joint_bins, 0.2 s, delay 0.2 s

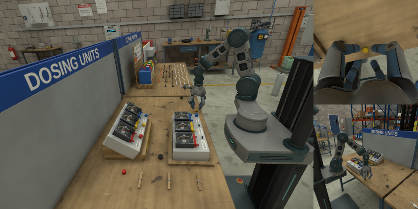R joints 100 -68 13 130 0 37 118, 284 -320 52, 0 0 -100, -87 -50 0, 48, tips 0 -33 157, 33 0 158, 0 34 157, -34 0 158. Torso joints 581. Base. Camera 473 723 612, 9 -88 -46, -100 -8 -5

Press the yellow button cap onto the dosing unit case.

127 129 136 130 128 118 128 58 128 129 128 127 128 128 128 127 128 130 128 128 128 128 128 128
